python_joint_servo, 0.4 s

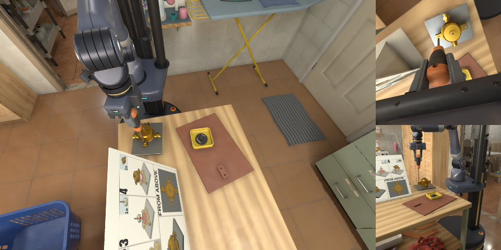R joints -22 26 66 0 87 -70, 494 179 1088, 0 0 -100, -100 -4 0, 31. Torso joints 462. Base. Camera 774 362 1507, -53 -3 -84, -7 100 0
arm.servo_j([-0.388, 0.456, 1.160, 0.004, 1.525, -1.221])
arm.gripper.move(0.031)
torso.move(0.462)
base.move(0.000, 0.000, 0.000)

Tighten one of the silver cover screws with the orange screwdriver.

arm.servo_j([-0.386, 0.457, 1.170, 0.010, 1.517, -1.944])
arm.gripper.move(0.022)
